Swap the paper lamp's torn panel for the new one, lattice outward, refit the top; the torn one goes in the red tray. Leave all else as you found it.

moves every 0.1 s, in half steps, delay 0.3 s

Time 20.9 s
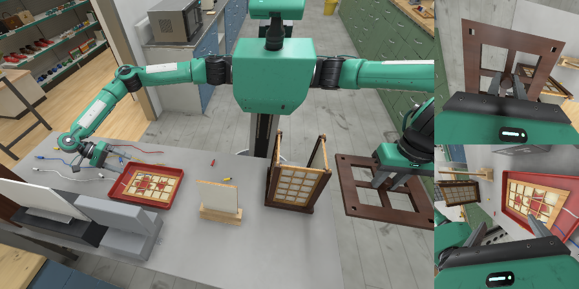C547 R397663380577564495436576488087e394612466 L597622317500600500403500523027e672582371

R588454464488470519494
R588454464487470522500
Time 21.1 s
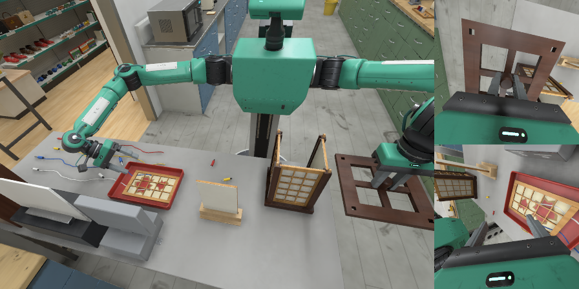C547 R406659376572570500432570477082e394610466 L597622317500600500403500523027e672582371

R586454465487470522494
R586454465486470520500
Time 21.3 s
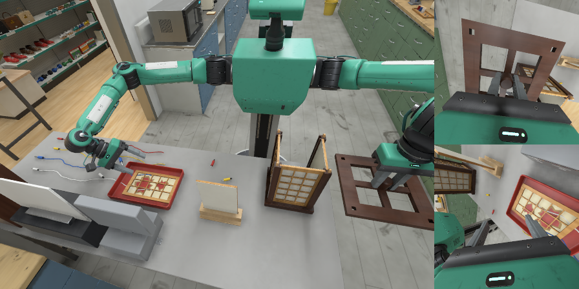C547 R415654372566575505431564466076e394606463 L597622316500600500403500523027e672582371

R585454463488468519495e522458438
R585454463487468522500
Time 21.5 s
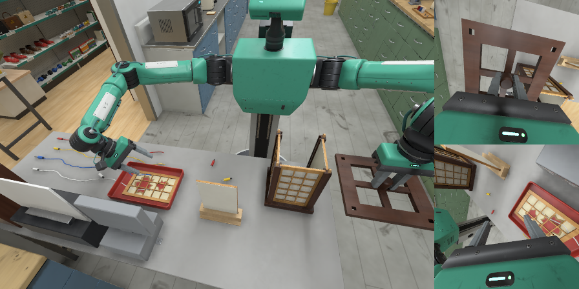C547 R424650368559580509430556455070e395604459 L597622316500600500403500523027e672582371

R585458463487470522494
R587462462487470522500
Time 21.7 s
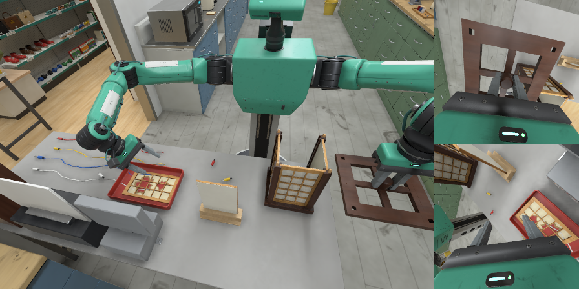C547 R433645364552585511432548445065e397601454 L597622317500600500403500523027e672582371

R586466461489470521494
R588472460487470522500e547456426
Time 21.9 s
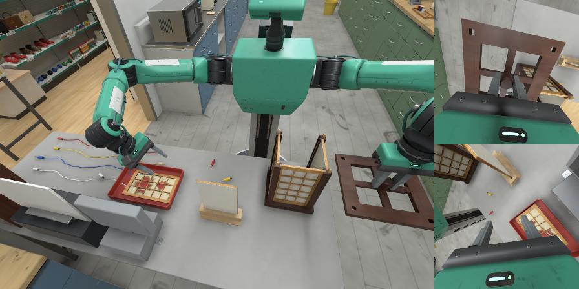C547 R442641360543589512435540435059e399595448 L597622316500600500403500523027e672582371

R590480460487470522495e551456426
R592484459487468522500e556462425
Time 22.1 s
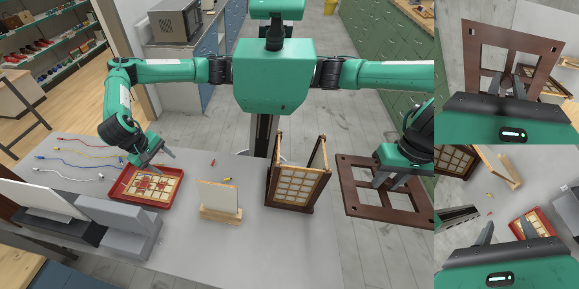C547 R451637356535593513440532427053e402592441 L597622317500600500403500523027e672582371

R591488458486470520494e562468424
R591494458486470520500e567470425
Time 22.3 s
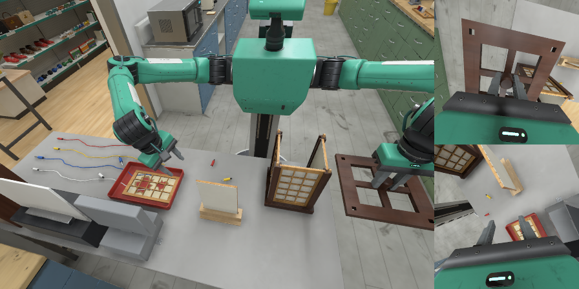C547 R460635352526596512447524419048e407587434 L597622316500600500403500523027e672582371

R588496460488472519497e569474429
R571496467491476517500
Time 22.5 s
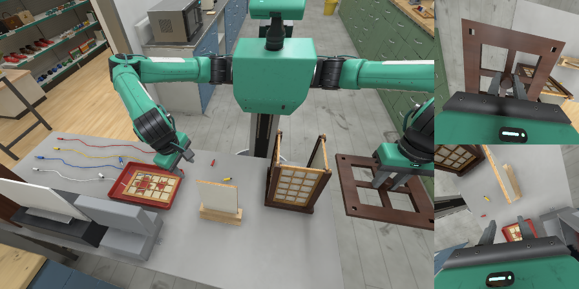C547 R470633347517598510455517412042e413583426 L597622316500600500403500523027e672582371

R550498478491482512500
R524498490
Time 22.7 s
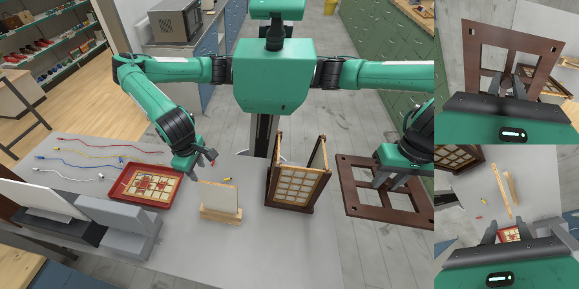C547 R480633343509599507464510407039e419579419 L597622316500600500403500523027e672582371

R507498500498498501500
hold
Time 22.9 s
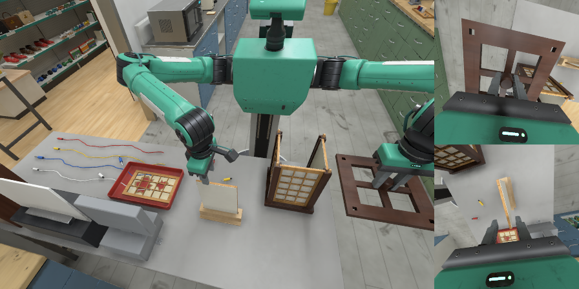C547 R487633339502600505471505404040e426577412 L598623316500600500403500523027e672582371

hold
hold
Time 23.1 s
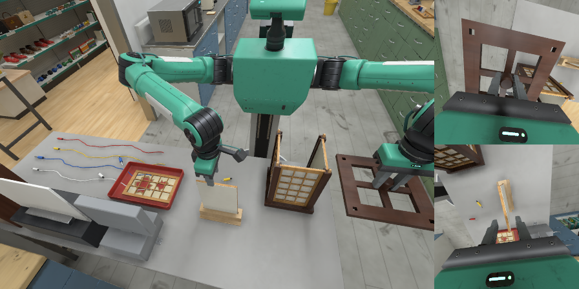C547 R489633338501600503473503404040e429576410 L598623316500600500403500523027e672582371

hold
R498500504
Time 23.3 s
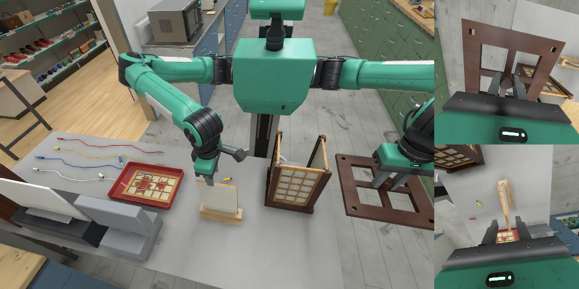C547 R489633338501600503473503404040e429576410 L597622317500600500403500523027e672582371

hold
hold
hold
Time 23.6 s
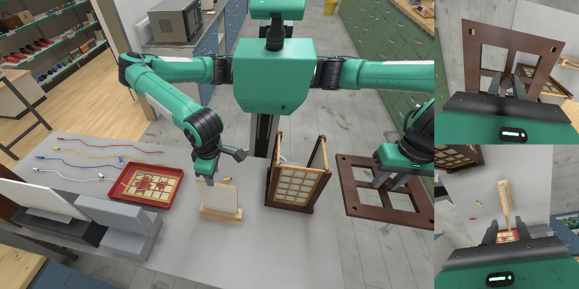C547 R489633338501600503473503404040e429576410 L598622316500600500403500523027e672582371

R502516503498498501495
R506534506498496501490
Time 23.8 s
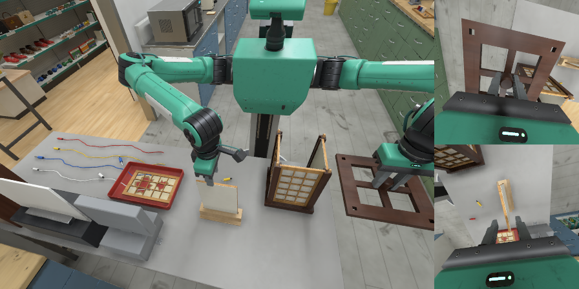C547 R489633338501600503473503404040e429576410 L597622316500600500403500523027e672582371

R505546509500496500500
R504546507500496500496
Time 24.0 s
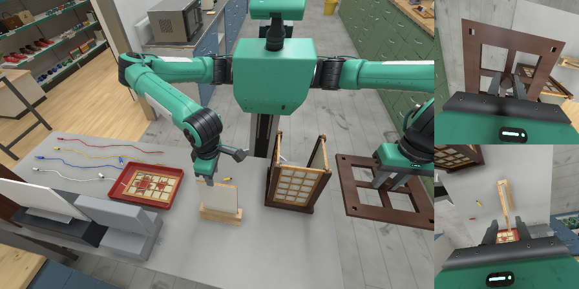C547 R489634338501600503473503404040e429576410 L597622316500600500403500523027e672582371

R503544505
R500534504
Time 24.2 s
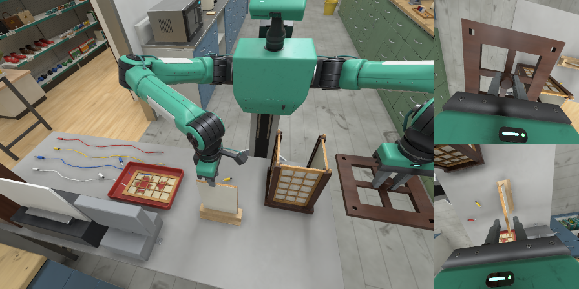C547 R490638339501600503475503403030e428577410 L598622316500600500403500523027e672582371

R499518503e502504496
hold
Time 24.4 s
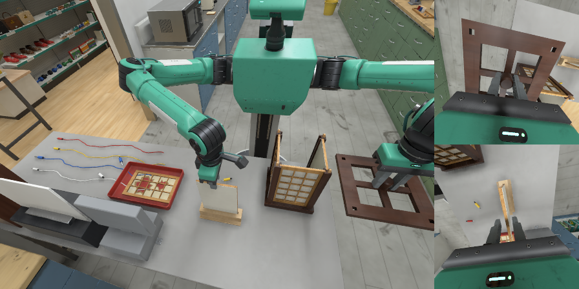C547 R490643339500600503476503403026e428580409 L597622316500600500403500523027e672582371

hold
R499498503500500500474
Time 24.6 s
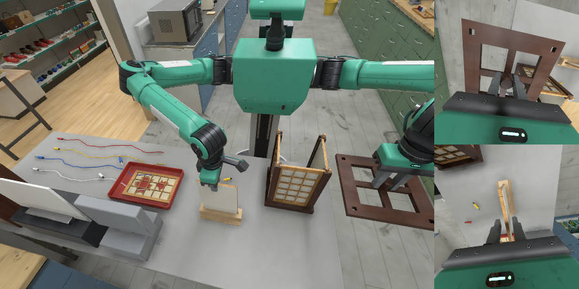C547 R490647339500600503476503403026e427581408 L597622316500600500403500523027e672582371

hold
hold
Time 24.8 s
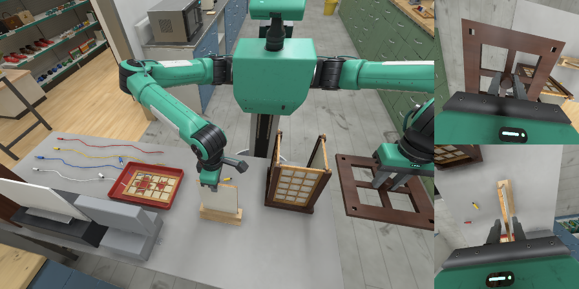C547 R490647339500600503476503403026e428581408 L597622316500600500403500523027e672582371

hold
hold
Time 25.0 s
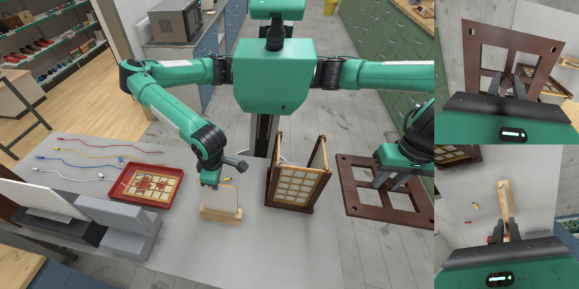C547 R490647339500600503476503403007e428581408 L597622316500600500403500523027e672582371

hold
R499474503
R499450503497500499500
R501430506496500500500
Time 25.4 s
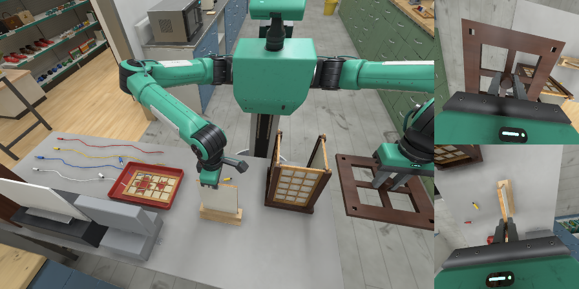C547 R490647339500600503476503403006e428581408 L597622316500600500403500523027e672582371

R503422512494500501500
R508408514
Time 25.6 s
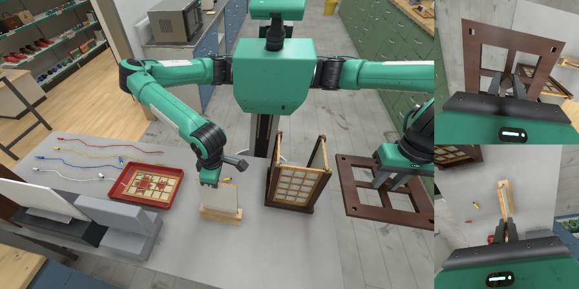C547 R490644339501600503476503403006e428580408 L597623316500600500403500523027e672582371

R513400513e518456510
R524398516
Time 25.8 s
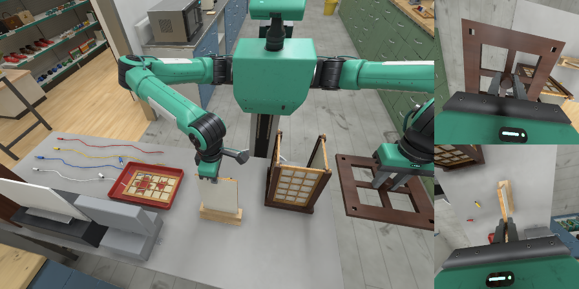C547 R490637340500600501476501403006e428578410 L597622316500600500403500523027e672582371

R536396521
R540400525
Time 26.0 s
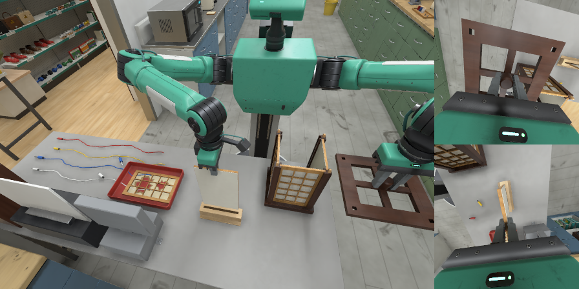C547 R491627341500600500476500403006e428574412 L597622317500600500403500523027e672582371

R540398525
R539400526e540454504
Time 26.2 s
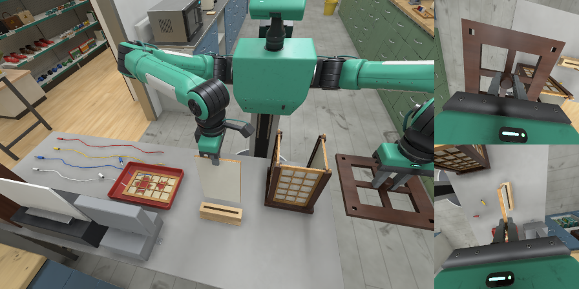C547 R494616343500600500476500403006e431569413 L597622316500600500403500523027e672582371

R539398526e541452506
R539398526e544456504
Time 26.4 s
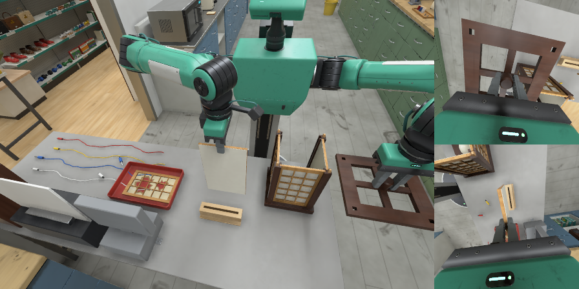C547 R498606345500600500476500403006e434564413 L598622316500600500403500523027e672582371

R540402525e546458503
R551414530499500498500e549462504
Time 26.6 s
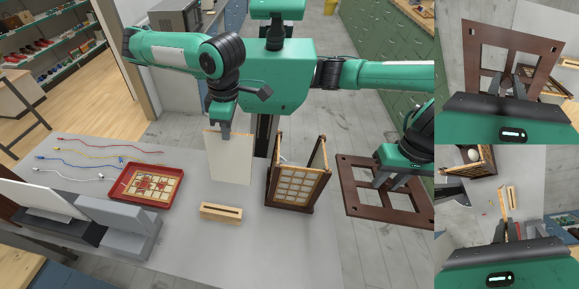C547 R503595348500600500476500403006e438559414 L597623316500600500403500523027e672582371

R565426538e550464503
R580454548e550470498
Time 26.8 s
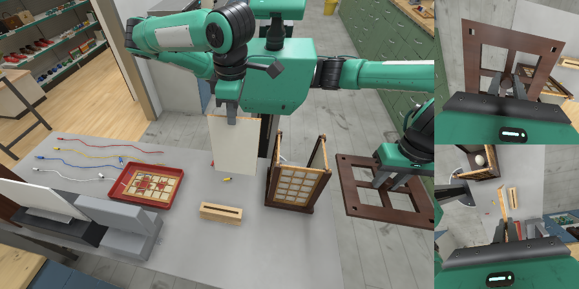C547 R507585350500600500476500403006e442554415 L598622316500600500403500523027e672582371

R589480552e546474496
R594496553e546478496
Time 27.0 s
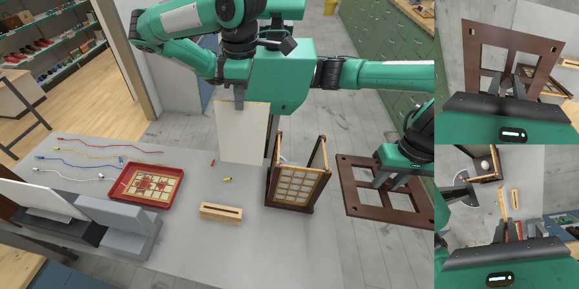C547 R513576353500600500476500403006e447550416 L597623316500600500403500523027e672582371

R593498552e551478495
R594498553
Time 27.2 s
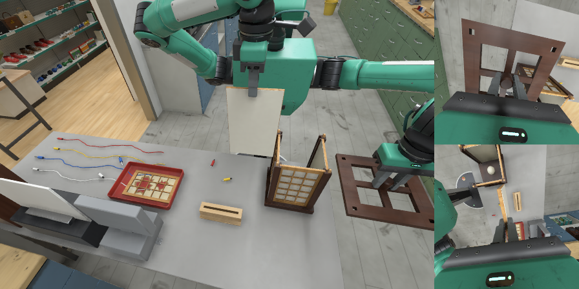C547 R522572358500600500476500403006e452546417 L598622316500600500403500523027e672582371

R594498556
R594500556
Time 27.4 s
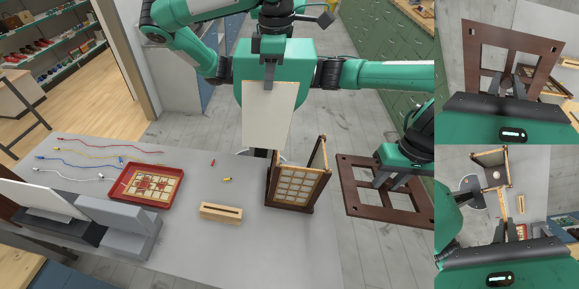C547 R532572363500600500476500403006e457543417 L598622316500600500403500523027e672582371

R593498554
R592498553e567480502
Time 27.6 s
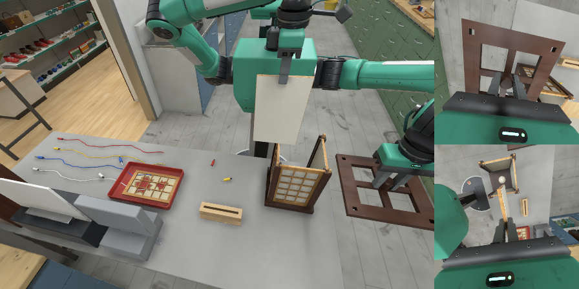C547 R542572369500600500476500403006e462541417 L598622316500600500403500523027e672582371

R585502550
R562516538
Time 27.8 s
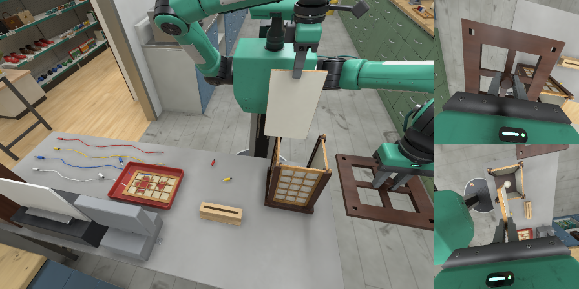C547 R552572374500600500476500403006e468539416 L598622316500600500403500523027e672582371

R532528523
R508522509
